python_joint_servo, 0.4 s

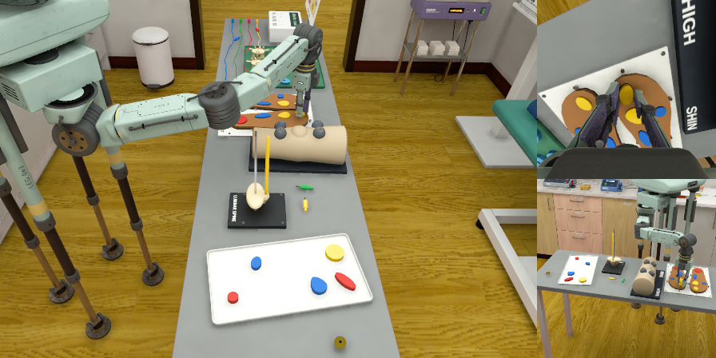R joints -33 99 -83 54 93 -101 73, 550 575 53, 0 -1 -100, 27 -96 1, 23. Torso joints 533. Base. Camera 1092 -448 798, -40 62 -68, 83 56 3
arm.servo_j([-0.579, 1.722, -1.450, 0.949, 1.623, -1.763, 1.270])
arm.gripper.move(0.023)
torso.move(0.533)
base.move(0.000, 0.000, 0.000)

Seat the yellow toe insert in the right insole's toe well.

arm.servo_j([-0.574, 1.715, -1.451, 0.954, 1.618, -1.757, 1.300])
arm.gripper.move(0.018)
